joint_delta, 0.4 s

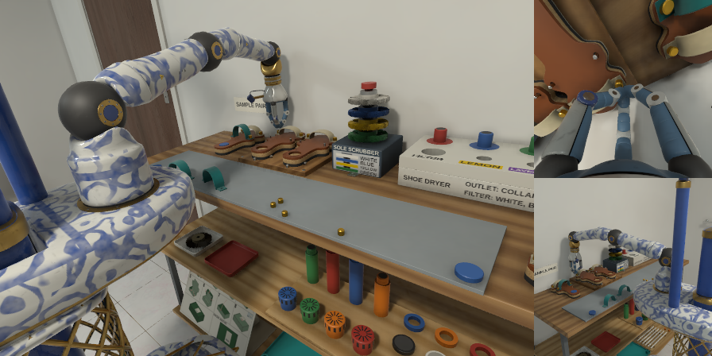R joints -11 70 -1 31 1 75 -20, 717 120 80, 5 1 -100, 87 50 5, 0, tips 0 -3 143, 5 4 146, -4 4 147. Torso joints 541. Base. Camera -159 -640 370, 66 64 -40, 66 -74 -10

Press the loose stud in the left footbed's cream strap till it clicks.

R497496500509499502499525t500483503i512507501m486507501 B500500500
